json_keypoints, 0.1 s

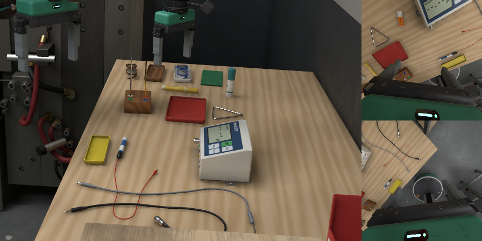R 571 13 321, 0 0 -100, 0 -100 0, 110. L 497 483 225, 0 0 -100, 0 -100 0, 110. Camera 1460 -709 659, -57 73 -37, 77 63 6
{"right": {"points": [571.5, 13.1, 441.4, 571.5, 78.0, 321.4, 571.4, -52.0, 321.5]}, "left": {"points": [497.3, 483.2, 345.1, 497.2, 418.0, 225.2, 497.2, 548.0, 225.0]}}

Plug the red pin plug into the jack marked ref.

{"right": {"points": [572.3, 13.0, 422.5, 572.2, 77.9, 302.4, 572.1, -52.1, 302.5]}, "left": {"points": [497.7, 483.7, 326.7, 497.6, 418.6, 206.8, 497.6, 548.6, 206.7]}}
